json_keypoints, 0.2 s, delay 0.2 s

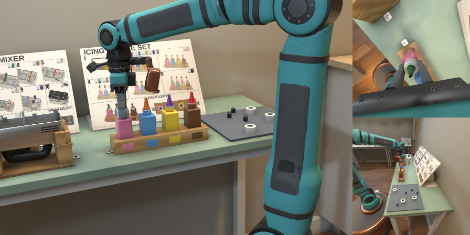R 548 108 124, 0 0 -100, 75 -67 -1, 34. Camera -494 848 506, 70 -64 -31, -68 -73 -4
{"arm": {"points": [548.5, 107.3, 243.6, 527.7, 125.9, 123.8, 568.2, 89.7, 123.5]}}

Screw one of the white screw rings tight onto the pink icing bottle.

{"arm": {"points": [549.4, 107.3, 242.7, 544.6, 116.9, 122.8, 553.3, 98.9, 122.7]}}
